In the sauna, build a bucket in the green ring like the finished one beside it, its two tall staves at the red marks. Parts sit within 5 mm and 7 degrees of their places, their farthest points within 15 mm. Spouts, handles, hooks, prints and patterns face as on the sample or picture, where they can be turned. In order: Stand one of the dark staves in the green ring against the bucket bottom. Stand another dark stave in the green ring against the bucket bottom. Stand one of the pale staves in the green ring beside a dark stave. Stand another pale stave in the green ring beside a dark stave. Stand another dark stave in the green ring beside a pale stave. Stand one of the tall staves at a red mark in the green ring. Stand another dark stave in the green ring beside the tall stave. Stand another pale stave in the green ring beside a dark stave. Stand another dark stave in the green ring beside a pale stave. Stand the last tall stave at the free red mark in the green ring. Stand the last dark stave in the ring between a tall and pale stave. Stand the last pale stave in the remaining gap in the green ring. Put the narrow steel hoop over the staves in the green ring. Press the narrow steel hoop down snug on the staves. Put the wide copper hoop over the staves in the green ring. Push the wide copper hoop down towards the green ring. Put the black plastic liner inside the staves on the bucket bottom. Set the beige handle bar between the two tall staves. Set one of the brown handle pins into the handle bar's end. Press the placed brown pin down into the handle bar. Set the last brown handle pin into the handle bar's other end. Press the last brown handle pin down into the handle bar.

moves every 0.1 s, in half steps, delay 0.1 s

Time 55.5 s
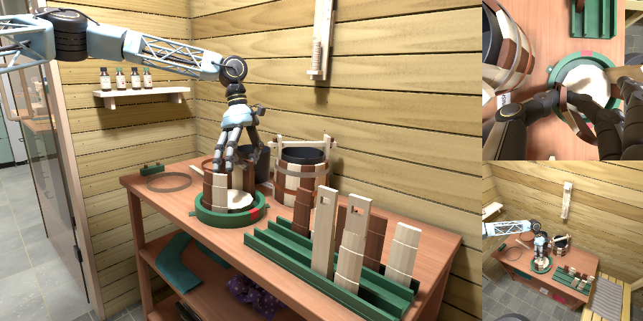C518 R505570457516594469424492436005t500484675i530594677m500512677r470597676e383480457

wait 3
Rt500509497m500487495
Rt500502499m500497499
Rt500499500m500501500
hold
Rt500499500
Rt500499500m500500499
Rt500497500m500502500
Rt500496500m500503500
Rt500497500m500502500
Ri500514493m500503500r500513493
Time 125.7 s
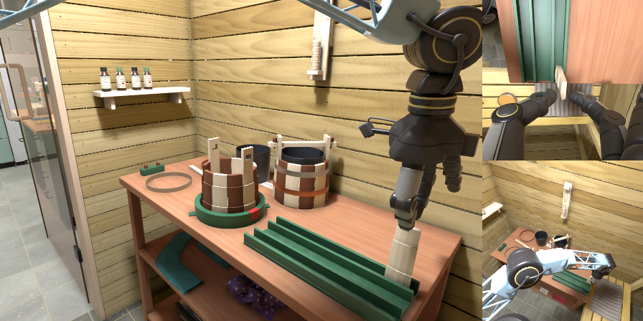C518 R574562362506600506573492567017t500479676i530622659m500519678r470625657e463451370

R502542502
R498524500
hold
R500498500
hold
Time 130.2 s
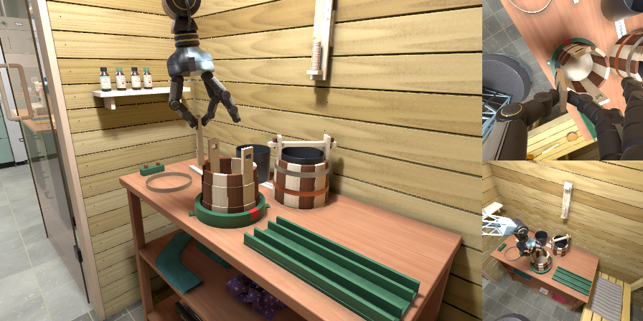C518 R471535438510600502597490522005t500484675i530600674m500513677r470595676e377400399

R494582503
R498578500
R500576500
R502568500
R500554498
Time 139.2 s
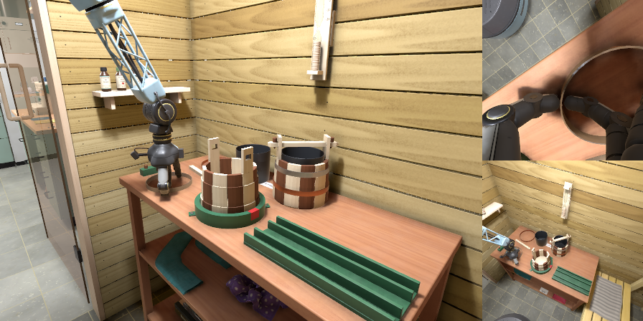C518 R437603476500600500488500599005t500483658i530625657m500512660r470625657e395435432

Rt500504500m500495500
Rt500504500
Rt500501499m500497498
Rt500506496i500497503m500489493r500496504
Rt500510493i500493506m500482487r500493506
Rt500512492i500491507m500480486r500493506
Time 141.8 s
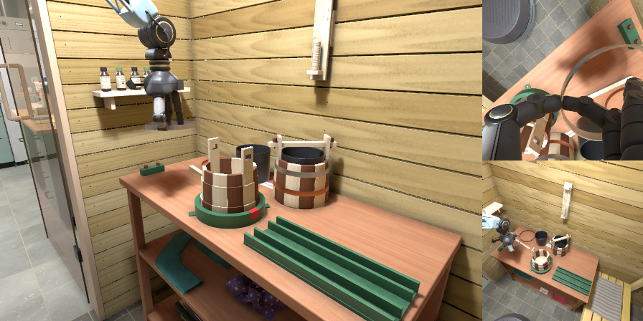C518 R443546470500600500501500600000t500488657i530606672m500507659r470595676e380405406

R572482425500546502500
R577488421500548500500e516496486
R577490419500548498500
R577492419500550500500
R577490417500550500500
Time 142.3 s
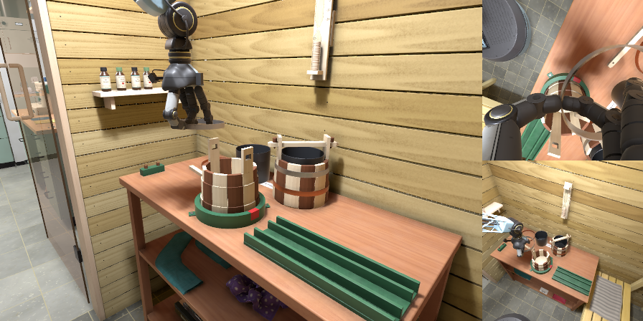C518 R462542450500600500542500591000t500488657i530606672m500507659r470595676e384403400

R575492421500546500500
R568498428500542498500
R554510445500534498500
R532524468500520498500
R514524486500508500500
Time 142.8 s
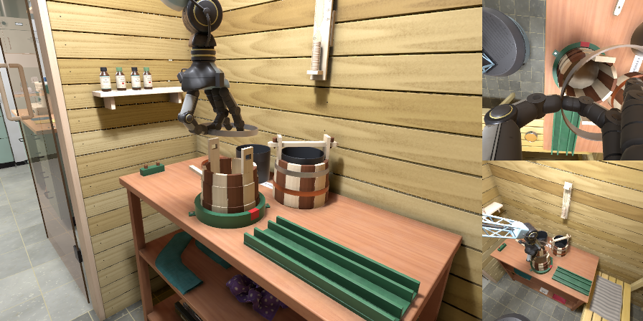C518 R478543432500600500572500569000t500488657i530606672m500507659r470595676e392404398

R503514496
R500502498500500498500
hold
hold
R504504503498500502500
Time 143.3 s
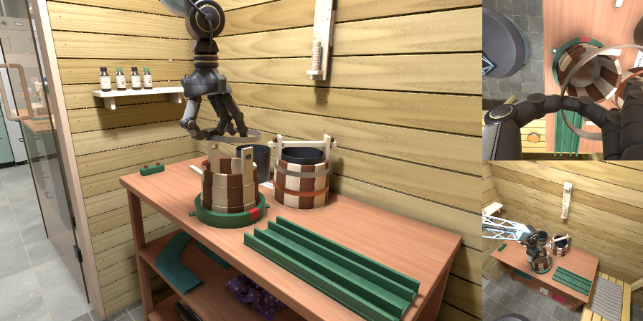C518 R479545431500600500574500568000t500488657i530606672m500507659r470595676e394405399

R507508505495500505500
R505510505493500507500
R502508500
R497504496
R493502493
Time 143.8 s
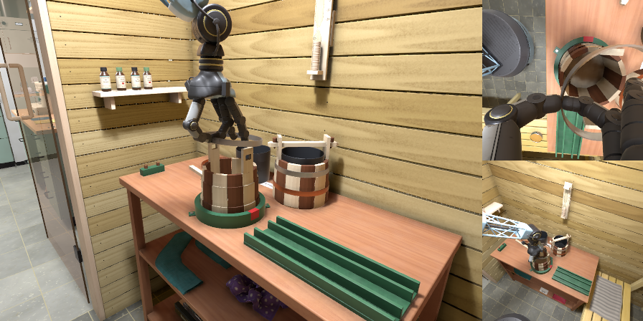C518 R480547432496600496573505568000t500488657i530606672m500507659r470595676e396408403

R493504493
R493504493
R493504493
R493504493
R495506495
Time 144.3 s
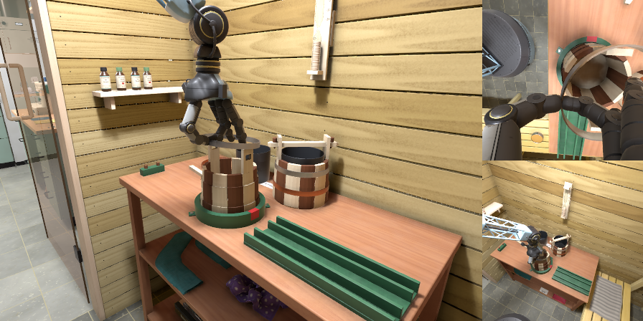C518 R478549430496600497573505568000t500488657i530606672m500507659r470595676e396407402

R498508498
R500510500502500498500
R500514500
R500522500503500496500
R500534500504500497500
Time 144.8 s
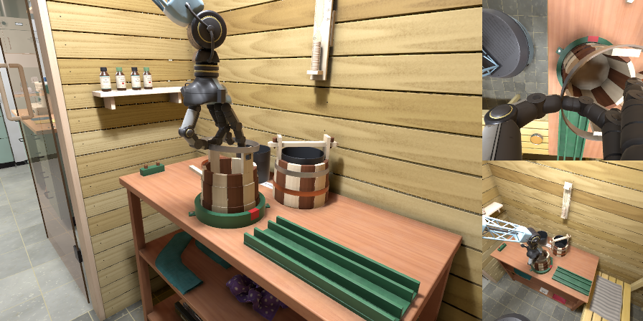C518 R478552430497600497574504568000t500488657i530606672m500507659r470595676e396408402

R498540502504500497500e510512513
R500540500505500495500
R500536502
R500530500503500496500
R500518500
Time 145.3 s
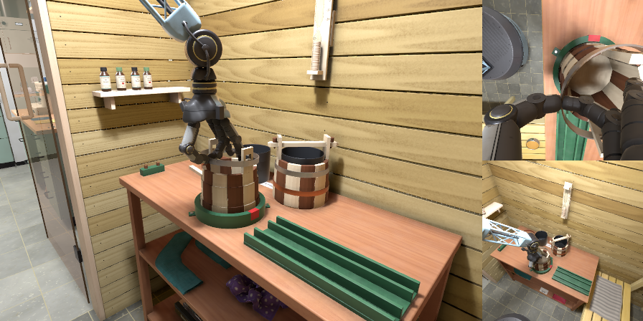C518 R478561430500600500574500568000t500488657i530606672m500507659r470595676e399411405

R500506500502500498500
hold
hold
hold
hold
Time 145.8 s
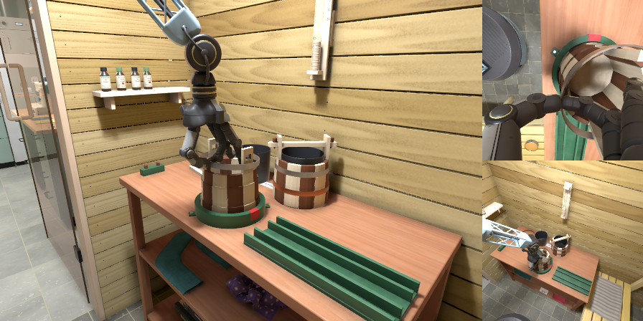C518 R478563430501600501574498568000t500488657i530606672m500507659r470595676e400411405

R500502500
R500506500502500498500
R498510500
R498510500
R498510500
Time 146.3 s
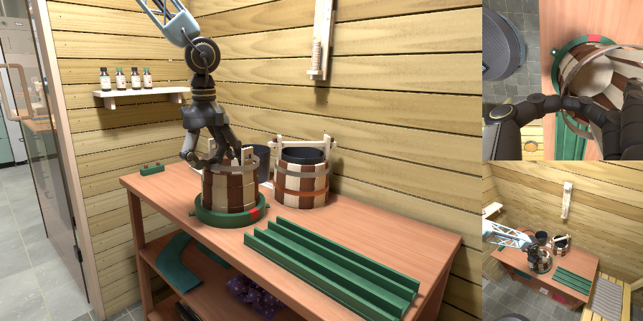C518 R478565430502600502574497568000t500488657i530606672m500507659r470595676e400411405

R498508500
R498508498
R498508498
R500506500
hold
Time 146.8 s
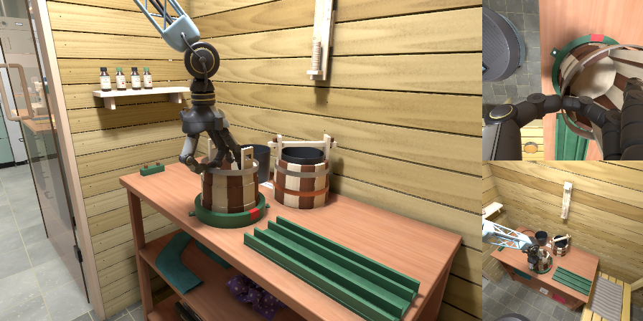C518 R478567430502600502574497568000t500488657i530606672m500507659r470595676e402412406

hold
hold
Rt500506497i500501499m500489494
Rt500500501i500501500m500499500
Rt500499500m500500499
Ri500501499m500500499
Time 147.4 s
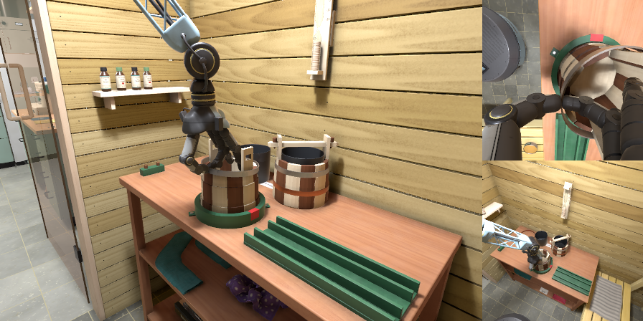C518 R478567430502600502574497568000t500487658i530605672m500508660r470595676e402413406

Rt500499499m500500499
Rt500499499i500499501m500500499
Rt500495499m500505499r500502499
Rt500490501i500510493m500511499r500515492
Rt500488501i500513490m500514500r500517491
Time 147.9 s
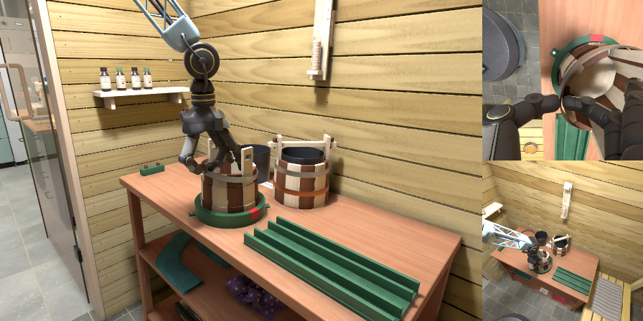C518 R478567430502600502574497568004t500483657i530606672m500511659r470596676e402413406

Rt500492501i500510492m500510501r500516490
Rt500497500i500507495m500505501r500514490
Ri500513489r500512490
Rr500509492
Ri500509492r500505495
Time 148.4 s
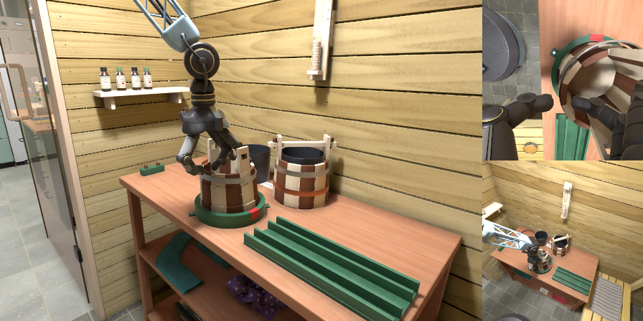C518 R478567430502600502574497568025t500475657i530618663m500523660r470620661e402412406

R502494502503500496500i500505496
R505484507507500491500i500505496r500502499
R507476509512500487500
R509472509512500487500
R507480507510500489500
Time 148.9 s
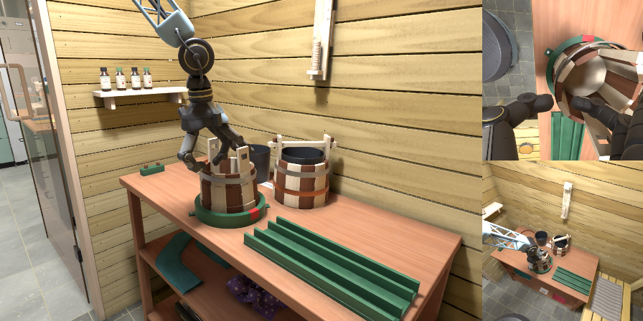C518 R479564431508599508573489567024t500475658i530624658m500523660r470625656e400410403

hold
R500498500
hold
hold
R498502500
R498506500502500498500
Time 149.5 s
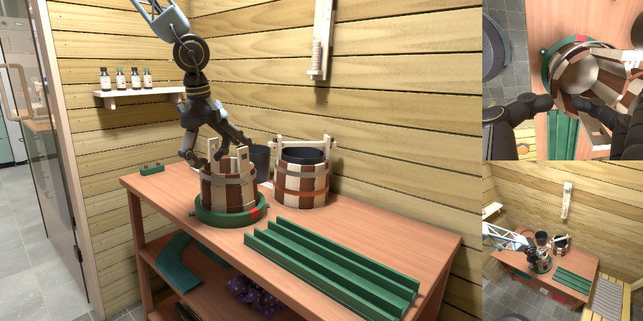C518 R480562432512599511573484567024t500475658i530623658m500523660r470625657e399407399

R498510500503500496500
R498512500505500495500
R500512500505500495500
R500512498504500497500
R500512500504500497500
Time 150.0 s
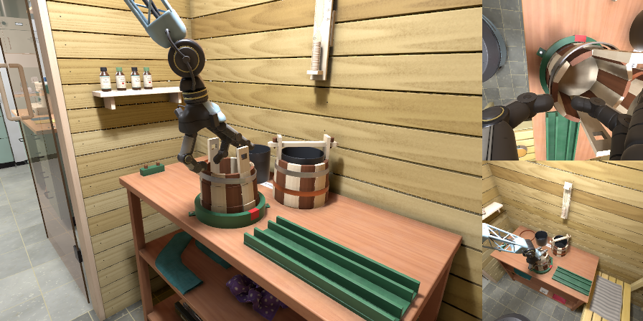C518 R480564432515598513572480566024t500475658i530623658m500523660r470625657e401407398

R502512502504500497500
R502510502503500496500
R500510502502500498500
R500512502
R500514500
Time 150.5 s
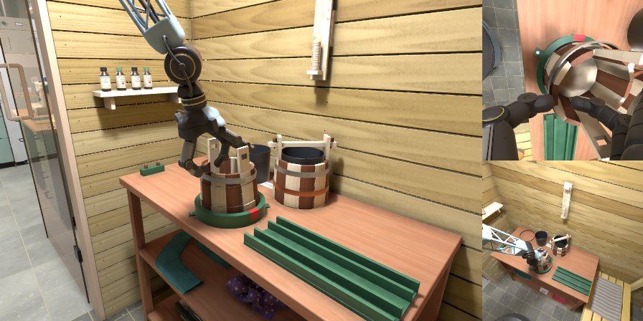C518 R480567433517597516571476566023t500476657i530623658m500523660r470625657e403407396

R498516500t500498503
R496516499
R498518500t500495505
R500522502t500493506
R500522502t500491508
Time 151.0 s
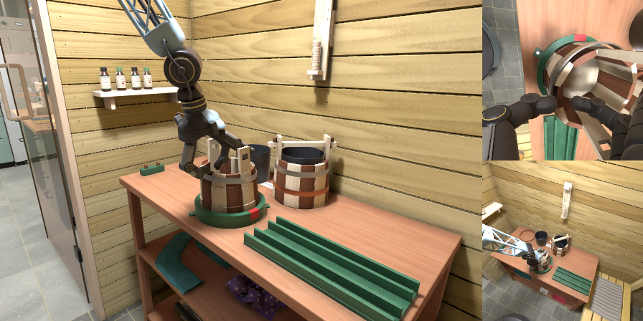C518 R480569432517597516571476566019t500481653i530623658m500523660r470625657e405408396

R500526502t500490509
R502502502t500488510
Rt500492506
Rt500495504
Rt500502498
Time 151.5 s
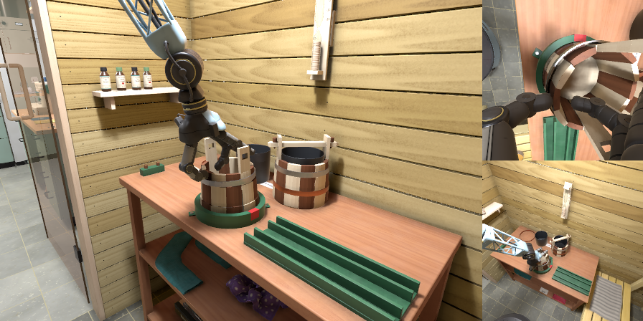C518 R480569433517597516571476566028t500471661i530623658m500523660r470625657e405408396

Rt500505496
hold
R498498498
R493498495500502498500
R487496490
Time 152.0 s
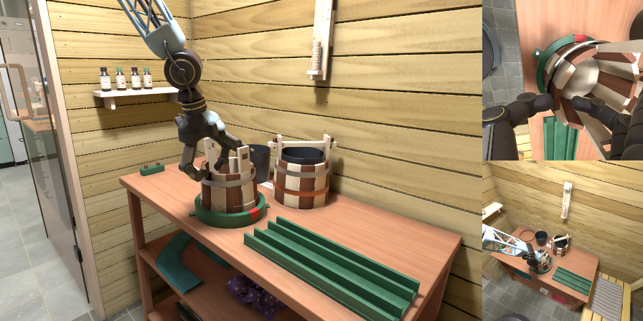C518 R480569433517597516571476566025t500474658i530623658m500523660r470625657e405408396

R485490488
R491482491
R503474506495494505500
R516472528489484511500
R537482555480472517500
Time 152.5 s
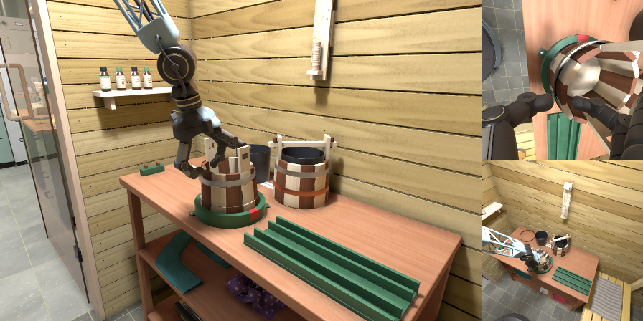C518 R478566431517597516571476566025t500475658i530623658m500523660r470625657e402406395

R551494573473464521500
R556500578471462522500
R552502578469462520500
R547502571470464516500
R543504568472468512500
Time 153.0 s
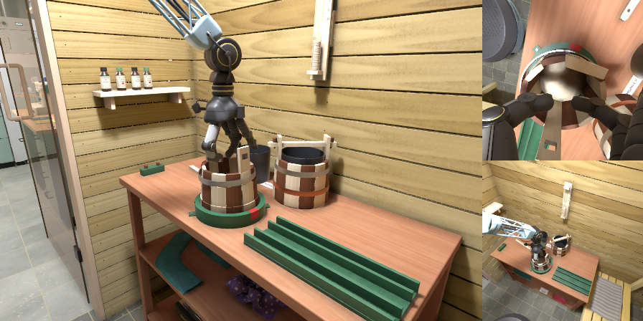C518 R489563447498600496550505587025t500475658i530623658m500523660r470625657e408422413

R533504555479474509500
R523502537485482506500
R514500520492490503500
hold
hold
